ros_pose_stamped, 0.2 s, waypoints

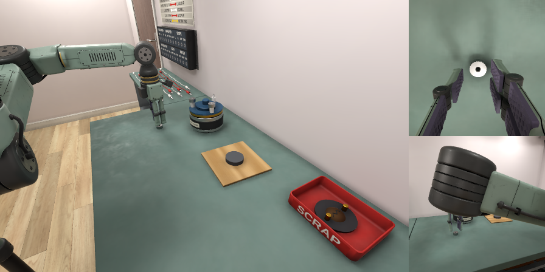R 670 178 46, 0 1 -100, -13 -99 -1, 37. Base. Camera 319 -465 403, 58 61 -54, 71 -70 -4
pose: {position: {x: 0.6698, y: 0.1783, z: 0.0458}, orientation: {x: -0.998, y: 0.066, z: -0.001, w: 0.004}}
gripper: {position: 0.0365}
base: {forward: 0.0000, left: 0.0000, turn_left: 0.000}

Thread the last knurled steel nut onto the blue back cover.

pose: {position: {x: 0.6697, y: 0.1776, z: 0.0293}, orientation: {x: -0.998, y: 0.066, z: -0.002, w: 0.004}}
